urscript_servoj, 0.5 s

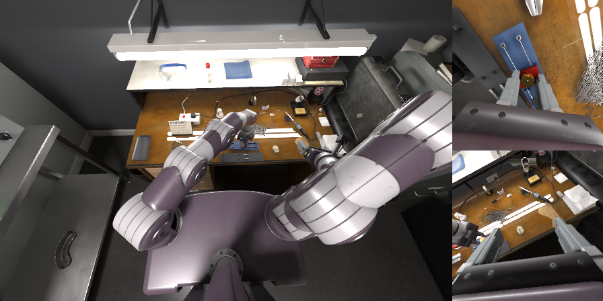R joints 57 -8 54 130 134 49 10, 325 -376 278, 77 -19 -62, -30 -95 -9, 94. L joints -36 85 8 36 0 52 -92, 500 -134 45, -1 1 -100, 78 -63 -1, 30. Torso joints 768. Base. Camera 7 -6 875, 47 -2 -88, -5 -100 0
servoj([0.9976, -0.1392, 0.9394, 2.2659, 2.3395, 0.8559, 0.1778]) # right
rq_move(0) # right
servoj([-0.6333, 1.4843, 0.1325, 0.6357, -0.0027, 0.9012, -1.6141]) # left
rq_move(174) # left
set_torso([0.768])
set_base([0.000, 0.000, 0.0000])

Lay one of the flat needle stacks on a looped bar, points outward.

servoj([0.9988, -0.1392, 0.9393, 2.2661, 2.3383, 0.8563, 0.1778]) # right
servoj([-0.6829, 1.2960, 0.2577, 0.8041, -0.1837, 0.7076, -1.7592]) # left
rq_move(201) # left
